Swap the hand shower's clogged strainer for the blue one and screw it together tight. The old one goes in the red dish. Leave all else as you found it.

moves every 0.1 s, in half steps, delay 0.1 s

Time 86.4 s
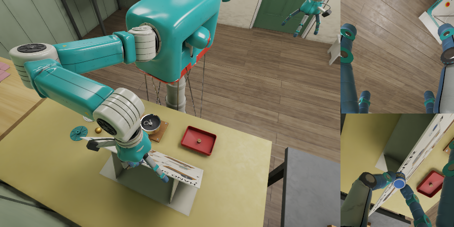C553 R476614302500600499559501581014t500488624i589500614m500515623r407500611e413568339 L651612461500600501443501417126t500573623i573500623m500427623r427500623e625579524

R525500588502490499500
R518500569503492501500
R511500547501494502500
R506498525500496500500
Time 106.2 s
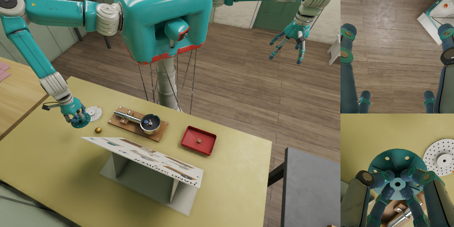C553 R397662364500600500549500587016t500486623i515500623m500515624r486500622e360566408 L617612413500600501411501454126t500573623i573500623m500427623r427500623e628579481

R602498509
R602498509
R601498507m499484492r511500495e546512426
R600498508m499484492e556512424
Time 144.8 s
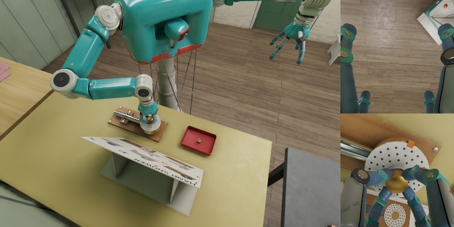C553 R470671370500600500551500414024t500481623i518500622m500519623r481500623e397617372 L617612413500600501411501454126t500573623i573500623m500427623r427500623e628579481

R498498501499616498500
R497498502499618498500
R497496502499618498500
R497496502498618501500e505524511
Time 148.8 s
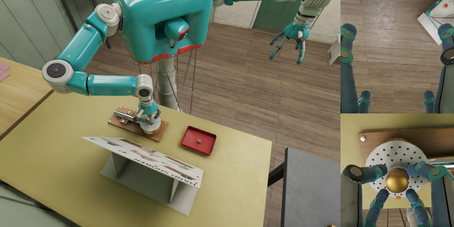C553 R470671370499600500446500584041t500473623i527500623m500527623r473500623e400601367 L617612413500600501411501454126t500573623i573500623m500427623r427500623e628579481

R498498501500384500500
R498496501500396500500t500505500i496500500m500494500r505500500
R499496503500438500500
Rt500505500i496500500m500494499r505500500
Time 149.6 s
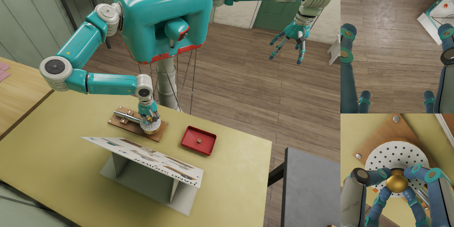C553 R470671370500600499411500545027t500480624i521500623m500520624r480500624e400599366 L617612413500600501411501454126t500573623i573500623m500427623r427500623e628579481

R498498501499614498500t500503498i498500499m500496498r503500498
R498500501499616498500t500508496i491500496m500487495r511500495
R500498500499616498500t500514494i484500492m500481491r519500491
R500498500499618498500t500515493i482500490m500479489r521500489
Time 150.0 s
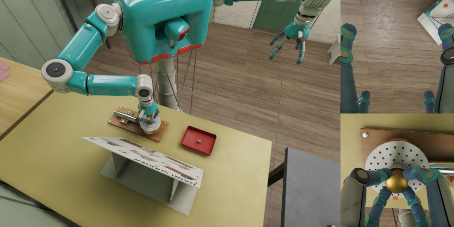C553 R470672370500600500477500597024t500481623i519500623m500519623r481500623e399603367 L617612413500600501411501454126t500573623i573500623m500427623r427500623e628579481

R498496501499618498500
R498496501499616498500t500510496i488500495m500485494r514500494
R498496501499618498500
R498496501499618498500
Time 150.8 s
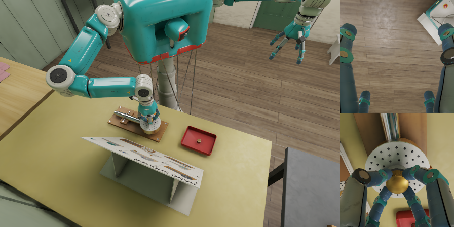C553 R470672370500600499600500502024t500482623i519500623m500519623r481500623e398611370 L617612413500600501411501454126t500573623i573500623m500427623r427500623e628579481

R498496501499616498500t500513493i483500491m500480489r519500490
R498496501499616498500t500512494i485500492m500482491r517500491
R498496501499618498500t500513494i483500492m500480490r519500491
R498496501499618498500t500514493i482500491m500479489r520500490
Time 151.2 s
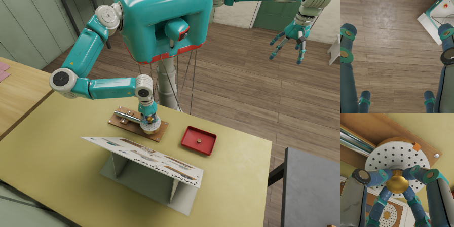C553 R470672370500600500564500423024t500482623i519500622m500519623r481500623e397616372 L617612413500600501411501454126t500573623i573500623m500427623r427500623e628579481

R498496501499616498500
R498496501499616498500t500512494i484500492m500481491r517500491
R498496501499618498500t500511495i486500493m499483492r515500492
R498496501497618499500t500512494i484500492m499482491r517500491
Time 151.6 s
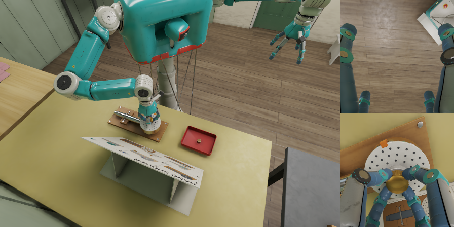C553 R470672370500600500480500402024t500481623i519500622m500519623r482500623e398622374 L617612413500600501411501454126t500573623i573500623m500427623r427500623e628579481

R498496501497616499500t500514493i482500491m500480489r519500490e502524511
R498496501499616498500t500513494i484500492m499482491r517500491
R498496501499616498500t500514493i482500491m499480489r519500490
R498496501499606498500t500510495i487500494m500486493r514500493
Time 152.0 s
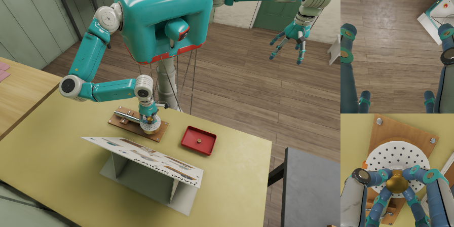C553 R470672370500600500412500453023t500481623i519500622m500518623r482500623e399629377 L617612413500600501411501454126t500573623i573500623m500427623r427500623e628579481

R498496501497564499500t500503499i496500499m500496499r504500499
R498496501498524501500t500499500i501500500m500501500r499500500
R498498501500504500500t500498500i502500500m500502500r498500500
Rt500497500i503500500m500503500r497500500
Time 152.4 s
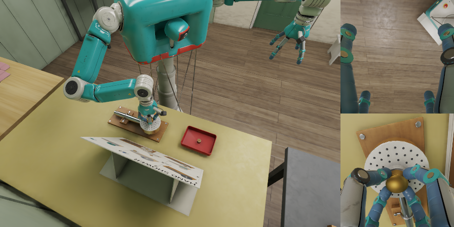C553 R470672370500600500402499481028t500479623i521500623m500520624r479500624e399631379 L617612413500600501411501454126t500573623i573500623m500427623r427500623e628579481

Rt500496500i504500500m500505500r496500500
Rt500494500i506500500m500507500r494500500
Rm500505500
R499496503t500498500
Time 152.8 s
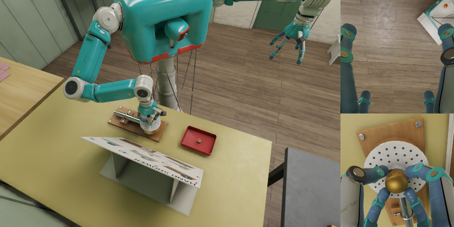C553 R470672370500600500402500481039t500473623i526500623m500526623r474500623e399631379 L617612413500600501411501454126t500573623i573500623m500427623r427500623e628579481

R499496503500486500500
R499498503500444500500
R498498501501408502500
R500496500501394502500
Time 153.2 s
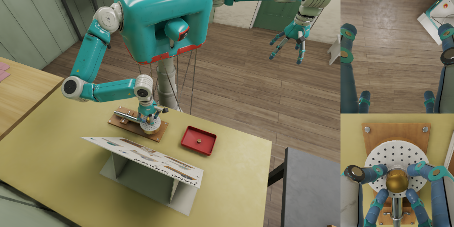C553 R470672370500600500416499445040t500473623i527500623m500527624r473500623e399628377 L617612413500600501411501454126t500573623i573500623m500427623r427500623e628579481

R500496500501390502500
R499498503501388502500
R498498501501390502500
R500496500501392502500e498466485
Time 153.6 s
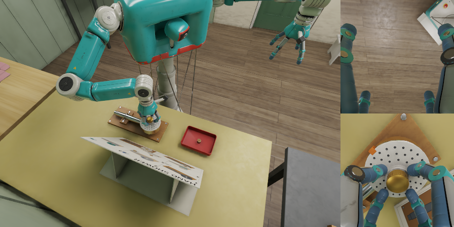C553 R470672370499600499486499401040t500473623i527500623m500527624r473500623e398622374 L617612413500600501411501454126t500573623i573500623m500427623r427500623e628579481

R500496500501392502500
R501496502503390501500
R499498503503390501500
R498496501500390500500
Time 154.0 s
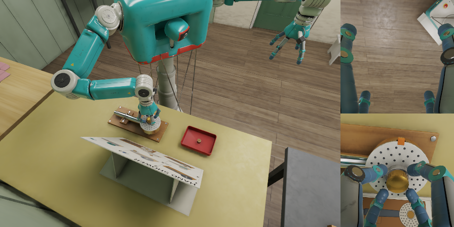C553 R470672370500600500564500423040t500473623i527500623m500527624r473500623e398615371 L617612413500600501411501454126t500573623i573500623m500427623r427500623e628579481

R498496501501390502500
R501496502501390502500
R501498502501390502500
R498498501501390502500
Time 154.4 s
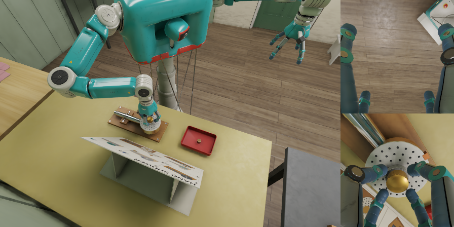C553 R470672370500600500600500496040t500473623i527500623m500527624r473500623e398611370 L617612413500600501411501454126t500573623i573500623m500427623r427500623e628579481

R498498501501390502500
R498496501501390502500
R500496500500390500500
R501498502500390500500
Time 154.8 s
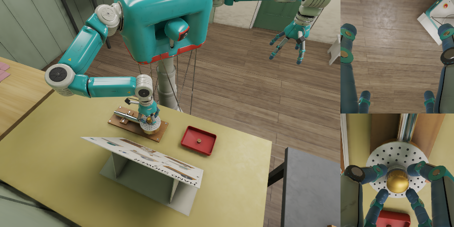C553 R470672370500600500570500572040t500473623i527500623m500527624r473500623e398607368 L617612413500600501411501454126t500573623i573500623m500427623r427500623e628579481

R499496503501390502500
R498496501501390502500
R498498501501390502500
R498498501501390502500
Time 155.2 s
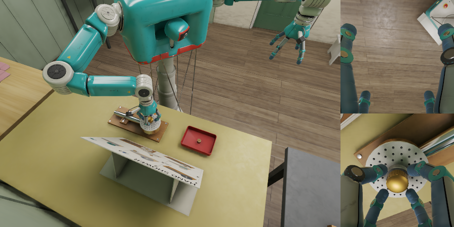C553 R470672370499600500493500600040t500473623i527500623m500527624r473500623e399603367 L617612413500600501411501454126t500573623i573500623m500427623r427500623e628579481

R501496502500392500500e506478494
R501496502500390500500
R498496501500404500500
R498498501500446500500
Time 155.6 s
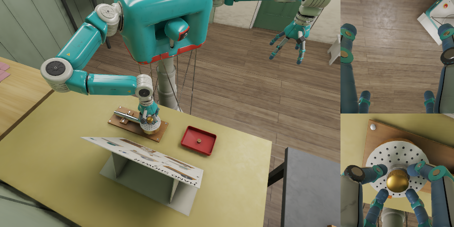C553 R470671370500600500424500565040t500473623i527500623m500527624r473500623e400599366 L617612413500600501411501454126t500573623i573500623m500427623r427500623e628579481

hold
R499498503500498500500
hold
Rt500506500i495500501m500494500r506500500
R500498500500502500500i495500501
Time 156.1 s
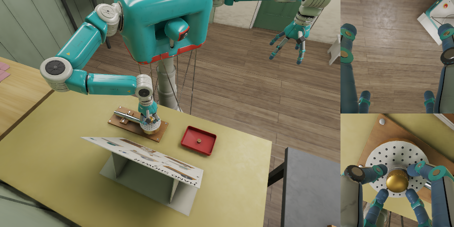C553 R470672370500600500419500559040t500473623i527500623m500527624r473500623e400599366 L617612413500600501411501454126t500573623i573500623m500427623r427500623e628579481

Rt500506500i495500500m500494500r506500500
R501496502500502500500t500506499i493500499m500494499r506500499
Rt500506500i493500500m500494500r506500500
Rt500501500i494500500m500499500r503500500
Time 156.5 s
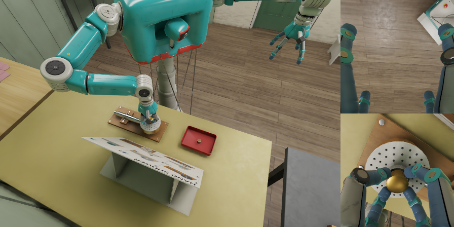C553 R470672370500600500420500560027t500480624i521500624m500521624r479500623e400599366 L617612413500600501411501454126t500573623i573500623m500427623r427500623e628579481

R499498503500514500500t500512494i483500492m500482491r517500492
R498498501500554500500t500527482i464500472m500462471r536500472
R499498503499590498500t500534472i456500456m500455456r543500457
R501496502497602499500m500456458r543500458
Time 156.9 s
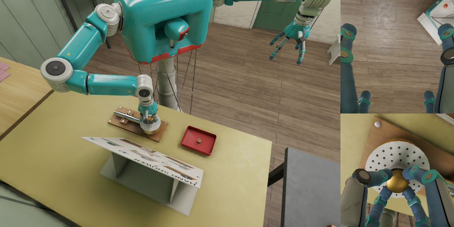C553 R470672370500600500440500580023t500482623i518500623m500519623r482500623e399601367 L617612413500600501411501454126t500573623i573500623m500427623r427500623e628579481

R501494502499604498500t500534472i457500456m500456456r543500457
R501494502499606498500t500534471i456500454m500455454r544500455
R501494502499606498500t500535469i456500451m500454451r545500452
R501492502499606498500
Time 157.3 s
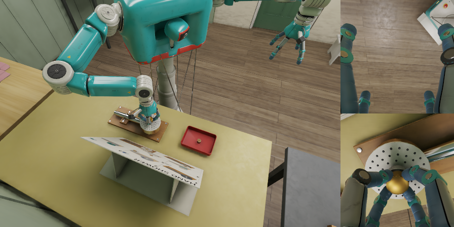C553 R470672370499600500515500599022t500483622i518500622m500518622r482500622e399605368 L617612413500600501411501454126t500573623i573500623m500427623r427500623e628579481

R501492502499608498500
R501492502499606498500
R501492502496606498500
R501492502496606498500
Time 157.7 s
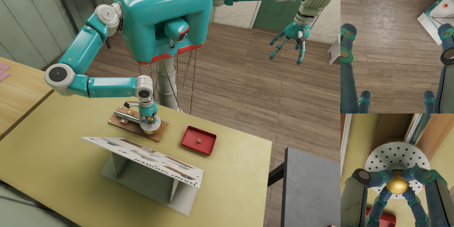C553 R470672370499600500582500557022t500483622i518500622m500518622r482500622e398609369 L617612413500600501411501454126t500573623i573500623m500427623r427500623e628579481

R501494502499606498500
R501494502499606498500
R501492502497600499500e499510503
R501492502497580499500
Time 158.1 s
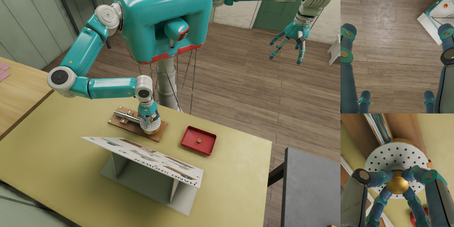C553 R470672370500600500598500480022t500483622i517500622m500518622r482500622e398612370 L617612413500600501411501454126t500573623i573500623m500427623r427500623e628579481

R500492500499564498500
R500492500499558498500
R500492500497558499500
R500492500498558501500
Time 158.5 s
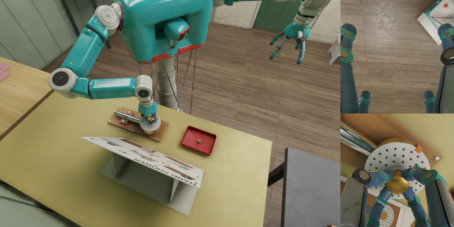C553 R470672370500600500577500436022t500483622i517500622m500518622r482500622e398615371 L617612413500600501411501454126t500573623i573500623m500427623r427500623e628579481

R500492500500556500500
R500492500499556498500
R500492500497558499500
R500492500497558499500
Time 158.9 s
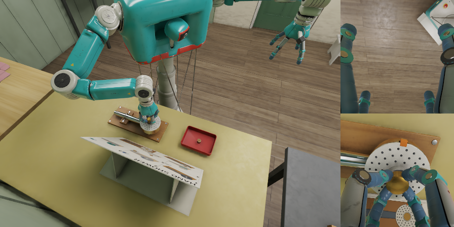C553 R470672370500600500542500409022t500483622i517500622m500518622r482500622e398618372 L617612413500600501411501454126t500573623i573500623m500427623r427500623e628579481

R500492500499558498500
R500492500500556500500
R500492500498558501500
R500492500497558499500
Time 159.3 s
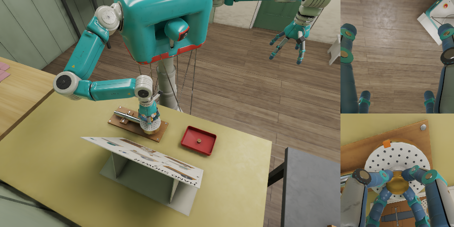C553 R470672370500600500500500400022t500483622i517500622m500518622r482500622e398621374 L617612413500600501411501454126t500573623i573500623m500427623r427500623e628579481

R500492500497558499500
R500492500500558500500
R498492501500554500500
R498492501498542501500
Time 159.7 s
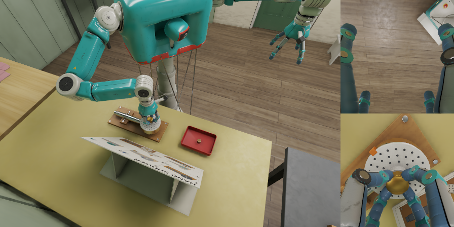C553 R470672370500600500459500409021t500484622i517500622m500518622r482500622e398624375 L617612413500600501411501454126t500573623i573500623m500427623r427500623e628579481

R497492499498528501500
R499496503500496500500
hold
Ri457500453m499454452r545500451
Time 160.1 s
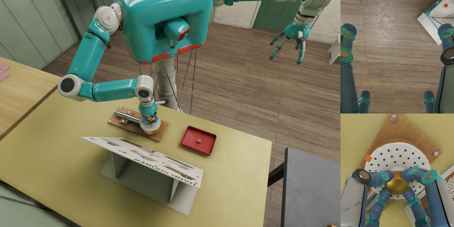C553 R471673370500600499452499412021t500484622i517500622m500519622r482500622e398625375 L617612413500600501411501454126t500573623i573500623m500427623r427500623e628579481

hold
hold
R498496501500504500500t500529478i461500465m499458464r541500464
Rt500513493i481500490m500480490r520500490
Rt500499500i500500501m500500501r500500501
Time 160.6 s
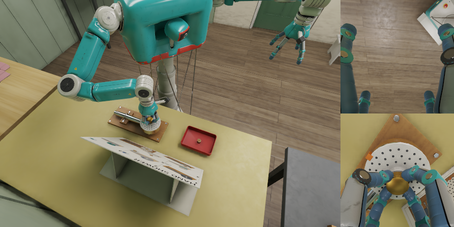C553 R470672370500600500452499413022t500483622i517500622m500519622r482500622e398625375 L617612413500600501411501454126t500573623i573500623m500427623r427500623e628579481

R499498503500500500500t500498500i501500500m500501500r499500500
R499498503500502500500t500498499i502500499m500502499r498500499
R499496503t500501499i498500499m500499499r501500499
R499484503t500498499i502500499m500502499r498500499
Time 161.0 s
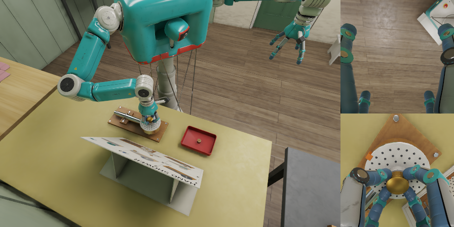C553 R470672370500600499451499413028t500480622i520500623m500522623r479500623e398625375 L617612413500600501411501454126t500573623i573500623m500427623r427500623e628579481

R499468503t500486501i513500500m500512500r487500500
R499446503t500481501i520500499m500518499r481500499e502470485
R500430507t500487501i515500500m500513500r486500500e500444474
R504422521i507500500m500506500r494500500e506426468
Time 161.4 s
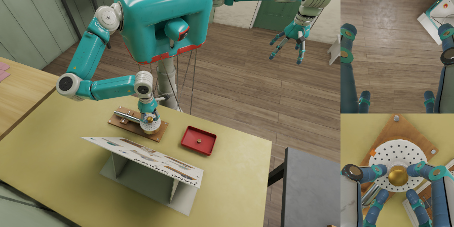C553 R470664371500600499451499413055t500466623i533500622m500534623r466500622e399618372 L617612413500600501411501454126t500573623i573500623m500427623r427500623e628579481

R505420535i501500501e510422470
R506426543e511436476
R506438546e515458483
R505454537e513468487
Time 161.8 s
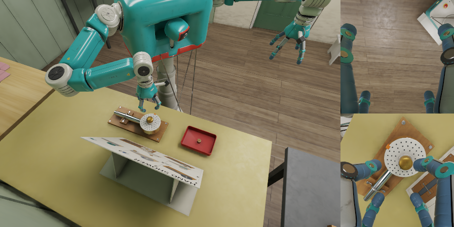C553 R472648378500600499451499413060t500463623i537500623m500537623r463500623e401604366 L617612413500600501411501454126t500573623i573500623m500427623r427500623e628579481

R504470526e510466489
R501484513e501478494
Re502492499
hold
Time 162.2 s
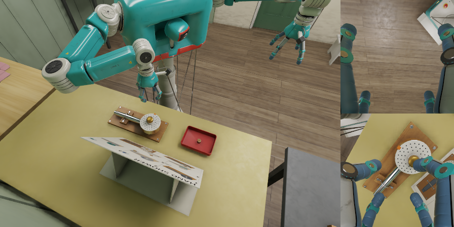C553 R472642383499600499451499413060t500463623i537500623m500537623r463500623e403599365 L617612413500600501411501454126t500573623i573500623m500427623r427500623e628579481

hold
hold
hold
hold
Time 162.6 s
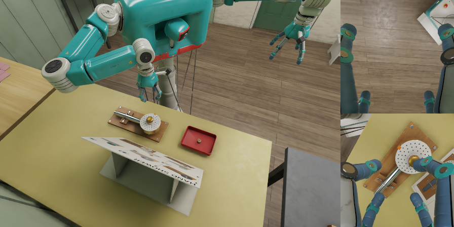C553 R472642382499600500451499413060t500463623i537500623m500537623r463500623e403599365 L617612413500600501411501454126t500573623i573500623m500427623r427500623e628579481

hold
hold
hold
hold
